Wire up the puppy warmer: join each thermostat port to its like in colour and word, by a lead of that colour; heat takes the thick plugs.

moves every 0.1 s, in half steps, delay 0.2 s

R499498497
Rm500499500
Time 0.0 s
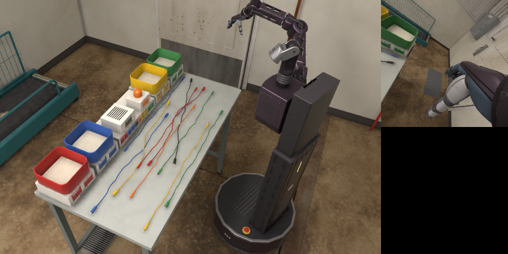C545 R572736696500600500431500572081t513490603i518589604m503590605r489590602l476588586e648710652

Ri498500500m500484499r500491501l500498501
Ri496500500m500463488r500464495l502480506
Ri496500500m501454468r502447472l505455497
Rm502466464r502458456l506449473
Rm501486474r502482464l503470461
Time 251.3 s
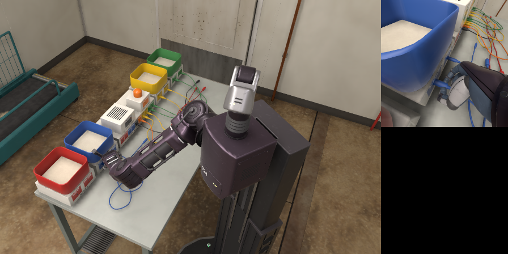C545 R410810495449586500541524588002t514529590i515548592m505538552r492536547l482535543e451728427

Rt500497500i500503500
Rt500495500i500504500
Rt499492500i499508499m500499504r500498502l500499503
Rt500495501i499508499m500498506r500499503
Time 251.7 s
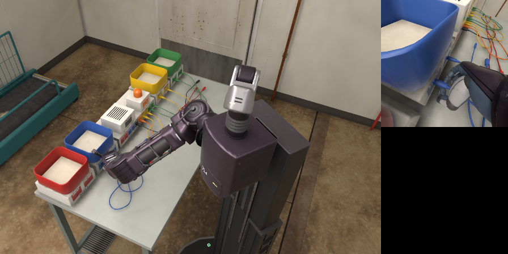C545 R410810495449586500541524588007t514526590i515552592m505538552r492536547l482535543e450726427

Ri499504499m500499506r500499505l500499505
Rm500500505l500499503
R504492500i500499500m500500504
R510484498m500500503r500500502l501500501e495486491
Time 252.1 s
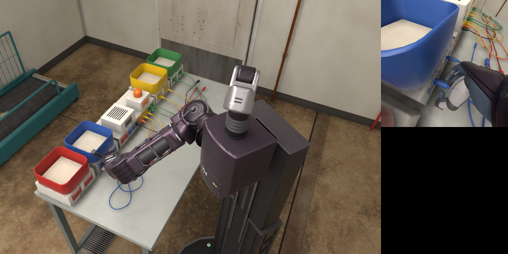C545 R410810495450586500541524588014t514521591i514558591m505536559r492535552l482533547e450726427

R525470493499502497500l501500501e497482477
R544462492497502492500t500501500r500500502l501500501e501482466
R571460495493502486500l500500501e505484463
R594462498491502481500l500500501e504484469
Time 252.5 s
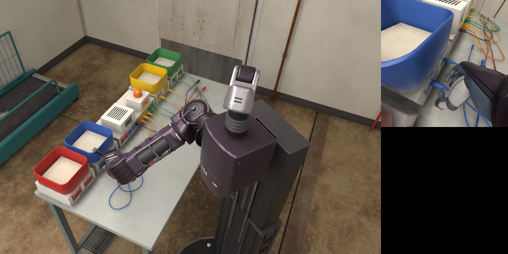C545 R414805494451587500542524588014t514521591i514558591m505536562r492535554l482533549e450723423

R612466501488502476500r500499501l500500501e495476481
R616472502489500474500e493480491
R606478505491490475500e494490498
R592484508495478481500e502504501
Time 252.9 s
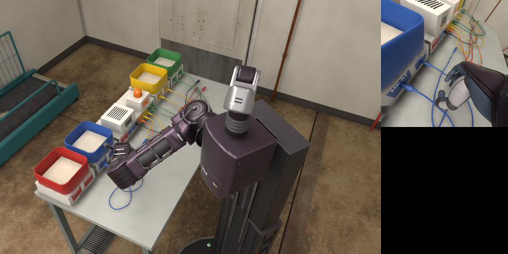C545 R434799494464593494546523586013t514522591i514558591m505536562r492534555l482533550e450720418

R570490509501466487500e513522501
R553496513505456493500e525538497
R542498513508448497500e536550497
R535500515509444499500e540556502
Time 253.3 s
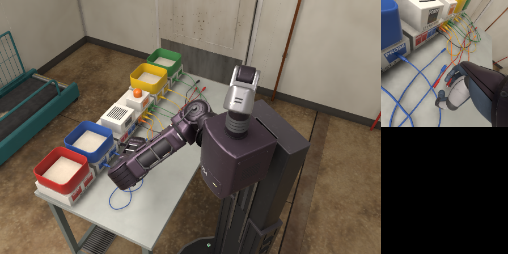C545 R449797496475596487530520593013t514522591i514558591m505536562r492534555l482533550e452723418

R527502513510444502500e540554508
R519508512508444506500e537552515
R506512511508446512500e531548526
R497518512505446515500e524544536
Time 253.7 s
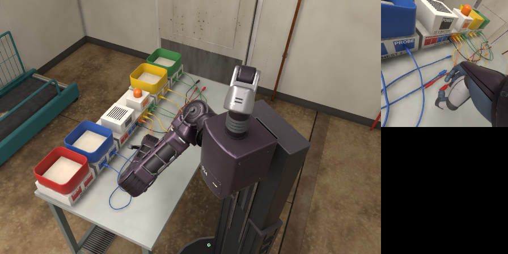C545 R455797498480597485493514599013t514522591i514558591m505536562r492534555l482533550e460733419

R489520511504446517500e526542543
R487522510502446516500e536548545
R485522509501448518500e553558546
R485522509499448519500e561560551
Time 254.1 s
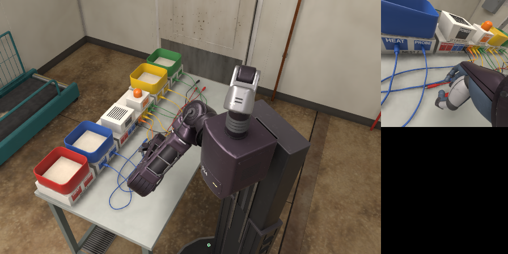C545 R453801501477595479457509590013t514522591i514558591m505536562r492534555l482533550e465742426

R485522509497448518500
R485522511496446516500e583556567
R485522511494450515500e610558569
R490520504493454512500e615550571
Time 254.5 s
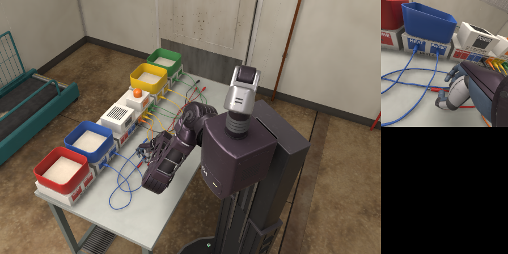C545 R449805503475592469427503568013t514522591i514558591m505536562r492534555l482533550e478753437

R494516500494466510500e583528560
R496510500495478507500e551514545
hold
R498502499499498502500
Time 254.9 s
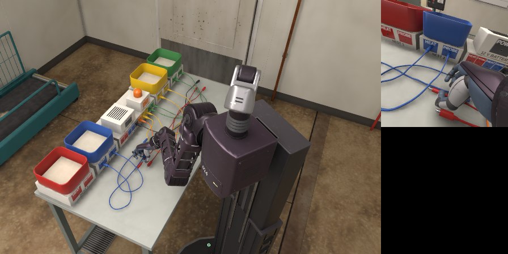C545 R448809503478589459412500548013t514522591i514558591m505536562r492534555l482533550e495760449

hold
hold
hold
R496510488500498500500t500502499i500498499e512502498
R494522478t501510496i502490496m500500499r500500498l500500499e524504499
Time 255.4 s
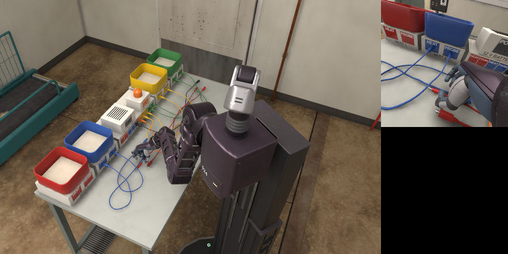C545 R448809504478588459412500547013t514522591i514558591m505536562r492534555l482533550e496760450

R494530478t500503499i500497499m500501500r500500499l501500500e532506502
R498530488t501511496i502490496m500500499r500500499l500500499e528504510
R504522500500500500500t500499501i500499501m500500501r500500501l500500501e523504518
R507512509t501507497i501491497m500500499r500500499l500500499e519502521
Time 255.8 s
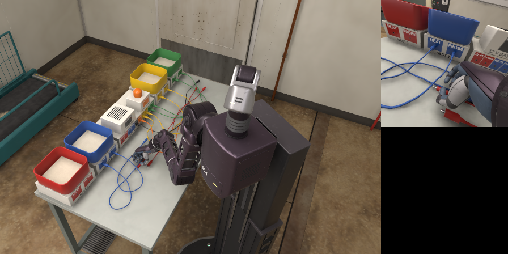C545 R447813501479588458411500546005t515527589i515552589m505537561r492534554l482533549e501761450

R508504512t500494503i499506504m500500501r500500501l500500501e518502520
R510502508t500494502i499507503e519502517
R513502499t499493503i498509504e520502508
R514502493t499497501i499504501e523502501
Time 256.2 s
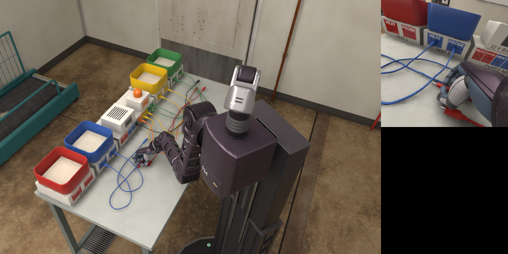C545 R448816502479588458411500546002t515529589i515549590m505536561r492534555l482533550e505762453

R513504490i500501500e522502500
R511506494i500499500e518500503
Re511500505
R503506497
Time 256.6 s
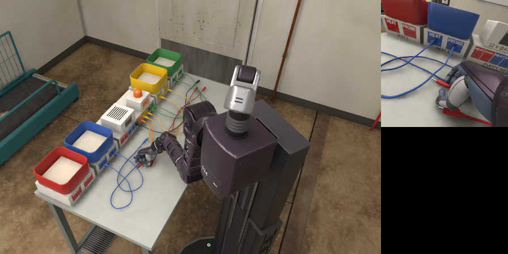C545 R450816502479589459411500546009t515524591i515555592m505536562r492534555l482533550e509762453

Ri500499500
Rt500501500i500498500
hold
Rt500504500i501495500
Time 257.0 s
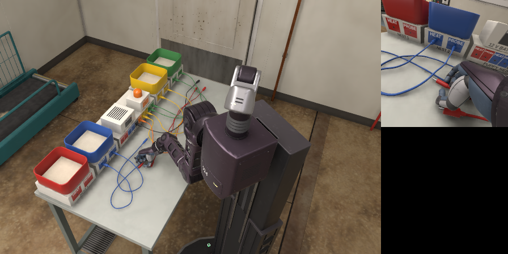C545 R450816501478589459411499546009t514524590i515555592m505536562r492534555l482533550e510762453

R503508497t500504500i501495500
Ri500495500
R503508497t500502500i500495500
Ri500495500
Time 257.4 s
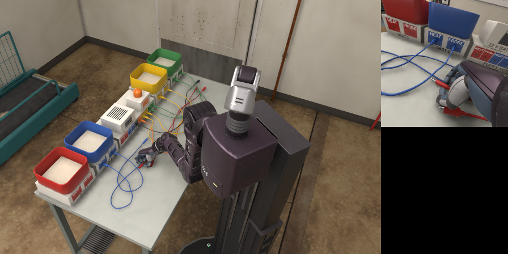C545 R450816502478589459411499546003t515528591i515551592m505536562r492534555l483533550e510762453

Rt500502500i501495500
Rt500501499i500498499
Rt500506496i501493496m500500498r500500498l500500499
Rt501511494i502489494m500500497l500500498
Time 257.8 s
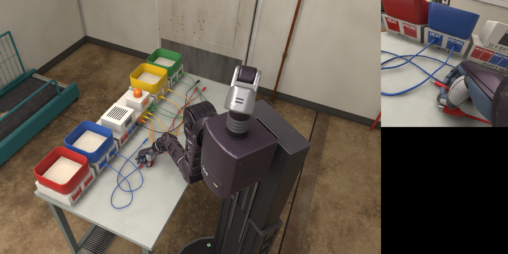C545 R450816502478589460411499546000t515529591i516548592m505536562r492534555l483533550e510762453

R503508497t501512494i502488494r500500497
Rm500500497l500500498
Ri501488493r500500498l500500498
Rm500500497r500500498l500500498
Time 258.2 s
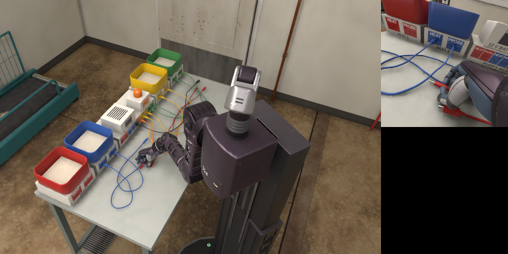C545 R451816502478589460411499546000t515529590i517547592m505536559r492533553l483533547e510762454

Rr500500498l500500498
hold
Rm500500498r500500498l499501499
hold
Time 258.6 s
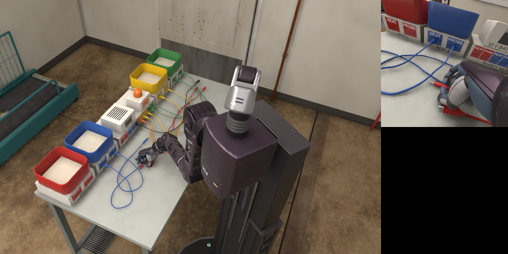C545 R451816502478589459411499546000t514529590i517547592m505536556r492533550l483533545e510762454

hold
R501500498i501489494m500501498r499501499l500501499
R503492499
R501476498498498499500
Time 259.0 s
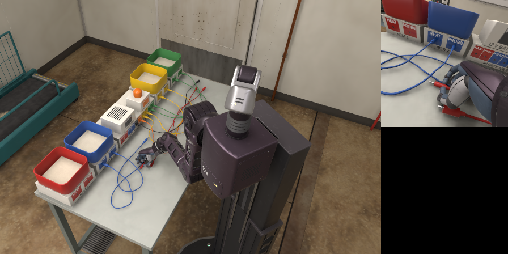C545 R451816502478589459411499546000t514529590i517547592m505537554r492533549l483534544e510762454

R499460493497498501500t501510495i502490494r500501499l499501500
R488450471496496500500t501506497i501493496e513500490
R475448446493492501500i501494497r500501499e524500488
R458450418488490502500r500501500e538500492
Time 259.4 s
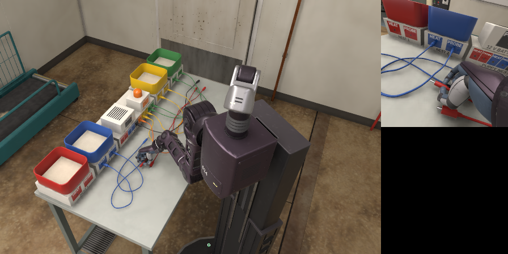C545 R451811501479588458411500545000t514530590i517547592m505537553r492534548l482535543e512762452

R451456400487488501500t501507497i501493496e543498500
R444458388485486500500t501508496i501492495r500501500e539496510
R443460386485486500500t501509496i502491495e530496521
R442460383485486500500t501510495i502490494e519496532
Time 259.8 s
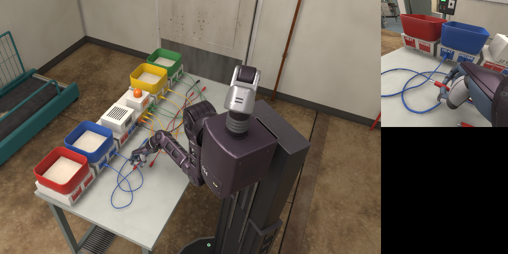C545 R443802485482585450408503539000t514530590i515547592m505537553r492535547l481535543e519762452

R442462383485486500500t501511494i502489493e507496540
R441466380483486499500e492496546
R441472380483488499500t502511495e476496548
R440478382486488498500e460496549
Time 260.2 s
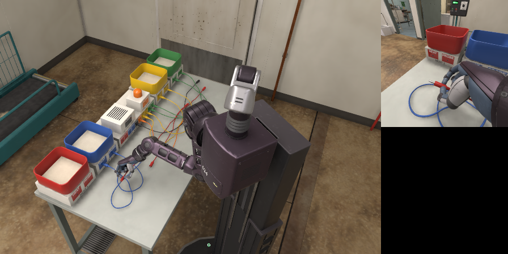C545 R432794462488579440405507529000t514530590i518547592m505537553r492536547l481535543e521761458

R441482380486488498500e444494546
R439484380484486498500e429492542
R439484380484486498500e417492522
R439484382486488498500e415496486
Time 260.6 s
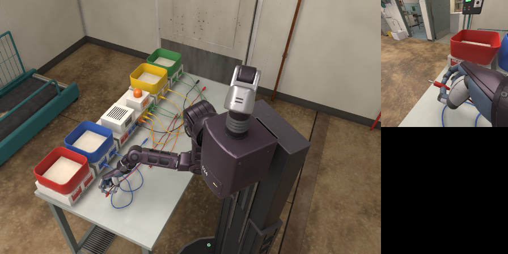C545 R421790438495573432403512520000t514530591i518547592m505537553r492536547l481535543e511760467

R439484382486488498500e415498454
R439482382486488497500
R439482382484488496500e411486448
R441484396483490493500e414478458
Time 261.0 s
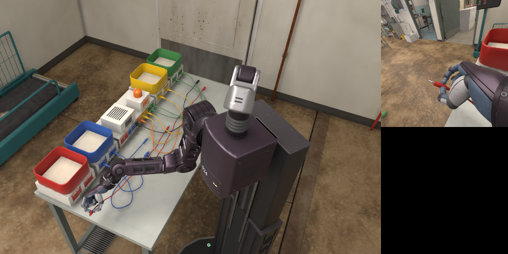C545 R409786414503565424402515510000t514530591i518547592m505537553r492536547l481535543e495759460

R443486418478494491500
R447490454471500486500t503511494
R453492487465506479500
R461492525462510476500
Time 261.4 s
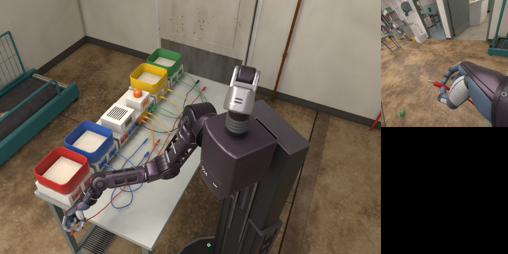C545 R398783395511554416402522501000t514530591i518547592m505537553r492536547l481535543e479755452

R467490553461514475500t503508496i499492495
R479488578467518480500t503505497i498494496
R489488589475520483500
R504490590489526489500i500495497l501500500
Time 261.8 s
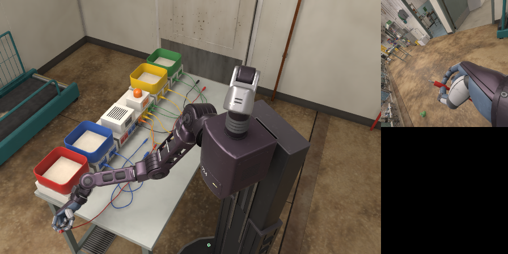C545 R390781400511529405407538501000t515530591i517547592m505537553r492536547l481535543e474752453

R514494586500534494500
R524502577514542497500
R528508568520546498500t501507497i501494497
R530512562525550497500t501508496
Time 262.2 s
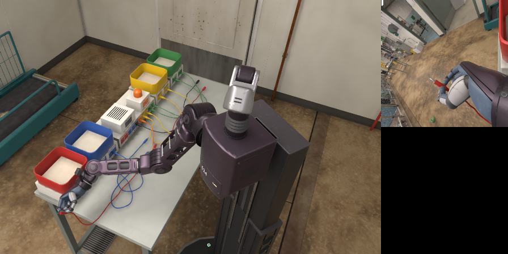C545 R390780418494523403412544516000t516529591i515547592m505537553r492536547l482535543e483755461

R531514561526550494500t501509496i502492496e571522490
R529514560525552491500t501510495i502491495e562516487
R529516555524550488500t501511494i502490494e548512483
R528522553525550487500i501489493e539508475
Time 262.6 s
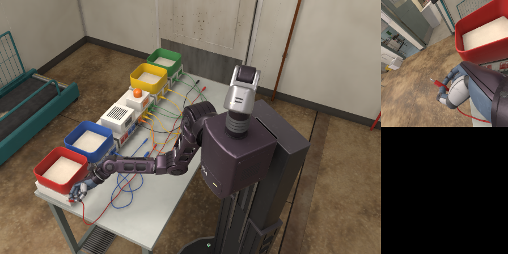C545 R395782431465539415424541551000t516529591i516547592m505537553r492536547l482535543e498760461

R530528549525550482500e527506472
R529532545524550479500i502490494e518504473
R529534540521550476500e505504476
R528534537517550475500e493502484
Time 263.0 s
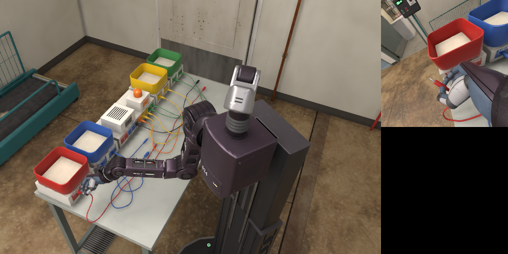C545 R400787443444556439451537579000t516530591i515547592m505537553r492536547l482535543e504761456

R527534539516550472500e484500481
R526534541514550471500e475498470
R526534541512550470500e468496461
R525534539509550469500i500489493e462494461
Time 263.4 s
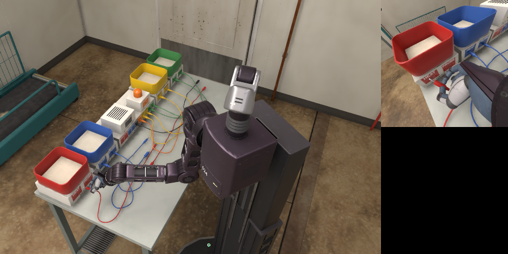C545 R405794452439572466486532594000t515530591i518547593m505537553r492536547l482535543e502761452

R521534537504550469500e454490449
R511536535502542475500e449486446
R501538529499534480500e447484456
R486534523498524488500e447484480
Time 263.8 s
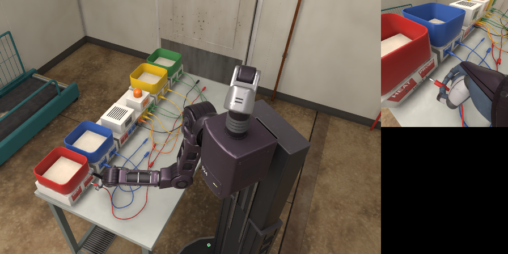C545 R410802462447584489524527593000t515530591i515547592m505537553r492536547l482535543e494760443

R478530517499516493500
R479522513499508497500
R486514507t501509495i502491494
R495506502500502500500t501506497i501494497r500500499
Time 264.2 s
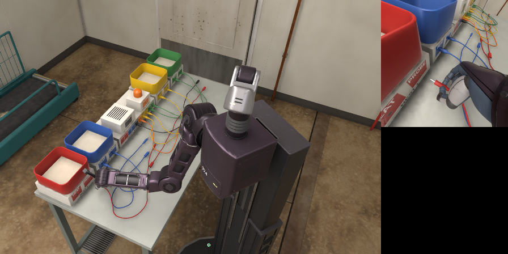C545 R407809466453588496539525588000t516530591i515547592m505537553r492536547l482535543e485757441

R498500499t501505497i501495497
hold
Rr500500501
Rm500500501
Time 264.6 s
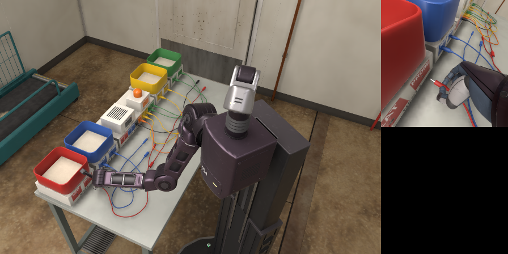C545 R405810467453588497541525588000t516529591i515547592m505537553r492536547l482535543e484756441

hold
hold
R496496498
R492492499
R492490499501500498500
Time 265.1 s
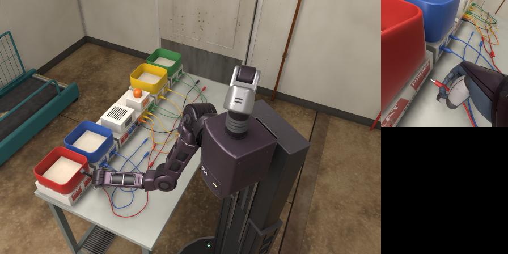C545 R405810467453588497541525588000t516529590i515547592m505537554r492536548l482535543e483756441

R494492500
R493496501
R490498502t499506497
R490498504
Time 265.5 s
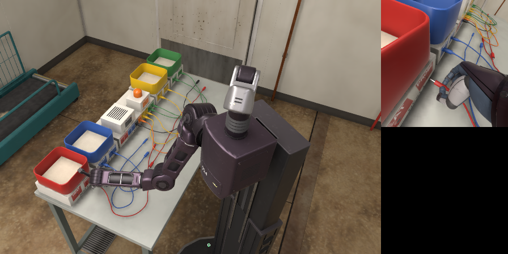C545 R403808467454589497541524588000t516529590i515547592m505537554r492536548l482535543e481755441

R492498503
R492498503
R492498503
hold
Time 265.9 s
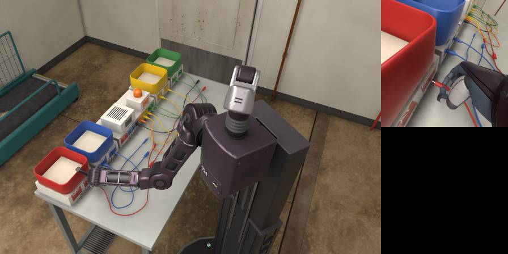C545 R401808468454589497541525588000t514529590i515547592m505537554r492536548l482535543e479754442

Rt502506497i502493496
Rt502507497m500500499r500500499
Rt502508496i501491495
Rt502509496
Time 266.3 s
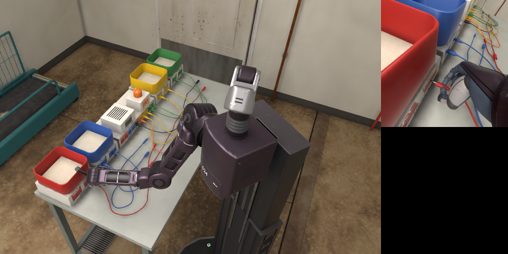C545 R401808468454589497541524588000t514530590i517547592m505537553r492536548l482535543e478754442

R503498497t503511495i502489494
R514498493t503510495i502490494
R519500491t502509496i502491495
Rt501506497i501494496
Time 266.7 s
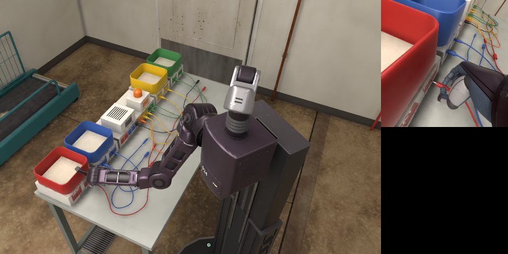C545 R401808468453588497541525588000t514530591i516547592m505537553r492536547l482535543e479754442

Rt501505498i500495497
hold
hold
R497502501m500500501
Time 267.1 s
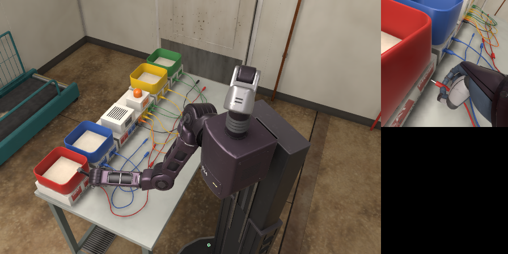C545 R403808467454589497541525588000t514529591i516547592m505537553r492536547l482535543e481755441

R497504503
R496506505501500498500
hold
R499502502
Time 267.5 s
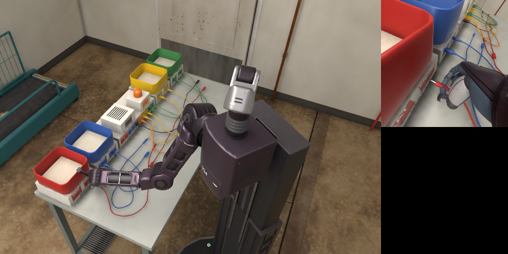C545 R402809468454589497541524588000t514529591i516547592m505537553r492536547l482535543e480755442

R497500501
R495498502
R494498504
R494498504
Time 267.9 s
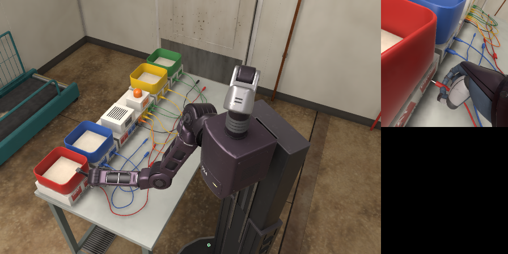C545 R401810469454589497541524588000t514529591i516547592m505537554r492536547l482535543e478754442

R493500501
R496498500
Rt502506497
Rt502507496i501493496
